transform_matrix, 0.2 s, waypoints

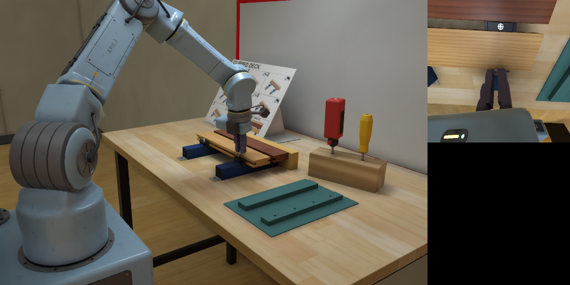R 591 166 77, 13 3 -99, 25 -97 0, 8. Base. Camera -52 -665 431, 52 80 -31, 84 -55 0
matrix: 0.961 0.246 0.126 0.591 0.244 -0.969 0.032 0.166 0.130 0.000 -0.991 0.077; gripper: 0.008
base: 0.000 0.000 0.000

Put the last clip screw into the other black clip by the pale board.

matrix: 0.952 0.225 0.209 0.587 0.221 -0.974 0.042 0.166 0.213 0.006 -0.977 0.082; gripper: 0.000
